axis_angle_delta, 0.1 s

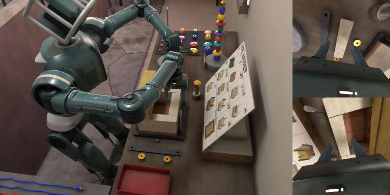R 464 11 136, 0 1 -100, -100 0 0, 61. L 432 261 65, 1 0 -100, 13 -99 0, 69. Base. Camera 572 -861 955, -20 71 -68, 98 19 -9

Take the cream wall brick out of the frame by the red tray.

right position: 0.0 0.0 -2.1; rotation: 0.30 -0.94 0.20 0.1
left position: 0.0 0.0 0.0
base: 0.0 0.0 0.0
